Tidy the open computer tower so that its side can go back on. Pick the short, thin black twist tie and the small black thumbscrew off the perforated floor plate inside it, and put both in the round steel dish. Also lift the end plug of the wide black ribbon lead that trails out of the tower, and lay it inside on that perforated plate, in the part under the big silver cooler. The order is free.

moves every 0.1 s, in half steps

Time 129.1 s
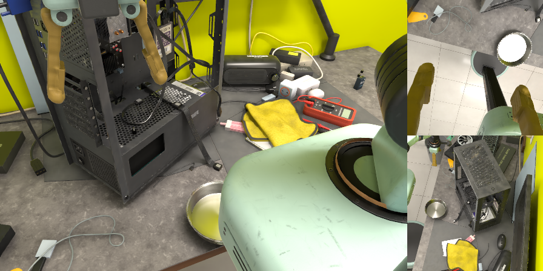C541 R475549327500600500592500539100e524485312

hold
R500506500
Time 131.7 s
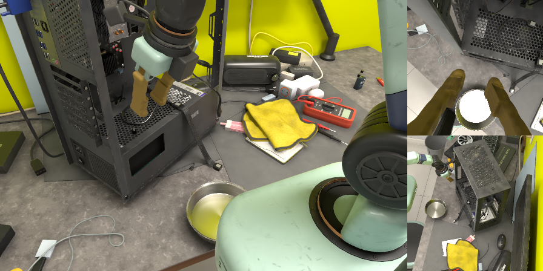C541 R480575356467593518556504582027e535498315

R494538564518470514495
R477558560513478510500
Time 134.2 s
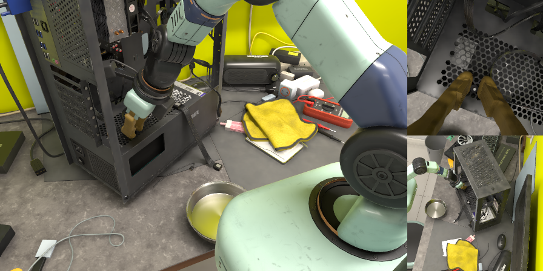C541 R467602371459589520544500590009e519516333

hold
hold
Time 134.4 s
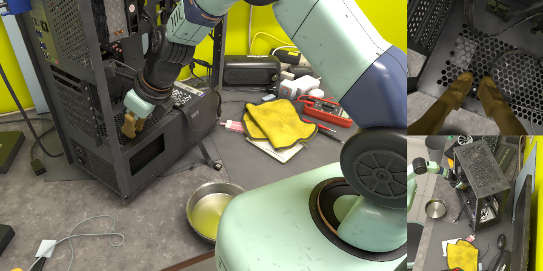C541 R467602371459589520544500590008e519516333

hold
hold
R500500500
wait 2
R512476492498500499500
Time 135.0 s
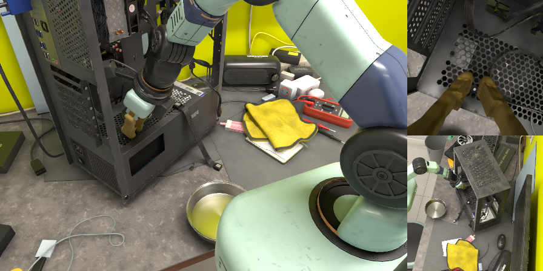C541 R467602371459589520544500590008e519516333

R530458479498502495500
R556470462489508485500
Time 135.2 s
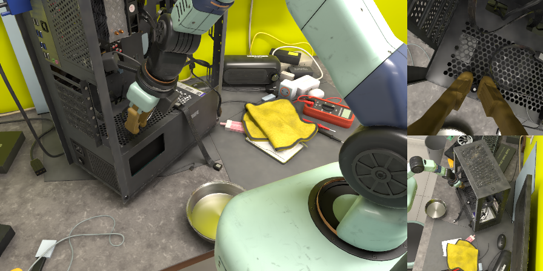C541 R471597368461590520545500589008e521512331

R577494446482512476500
R585516441480516469500
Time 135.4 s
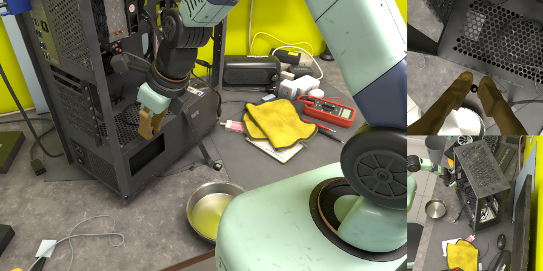C541 R479597362470594515550502587008e524508328

R585530443479516466500
R582540444476516467500
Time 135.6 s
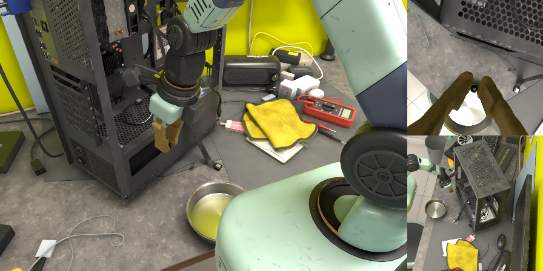C541 R488600356482598509555502583008e525507327

R579548445476516467500
R579552445476516467500
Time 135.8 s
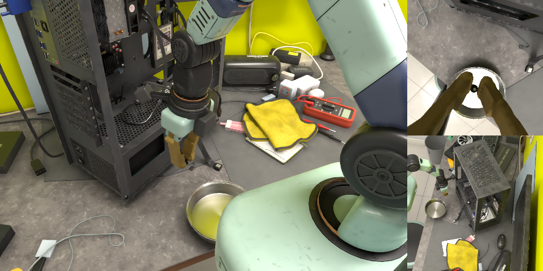C541 R496606350494600502560502580008e524507327

R577556446478514468500
R566570453481512471500
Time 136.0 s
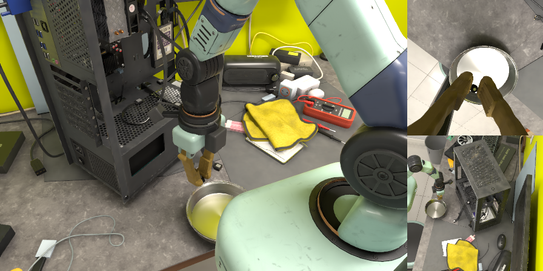C541 R504612345505600494564501576008e522510329

R551586462485510477500
R530596478492506486500
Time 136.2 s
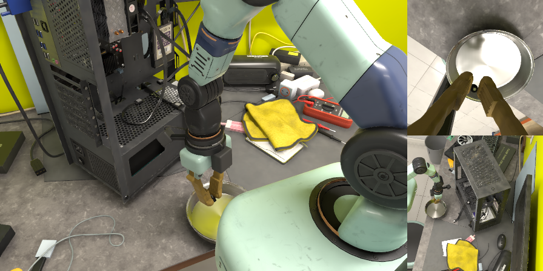C541 R509622341512599489567500574008e518516333

R511594494
R502574501
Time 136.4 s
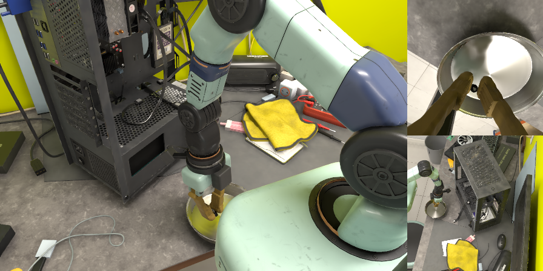C541 R510632341514598488567500574008e514524337

R500550500501500503514
R500524500501500503511
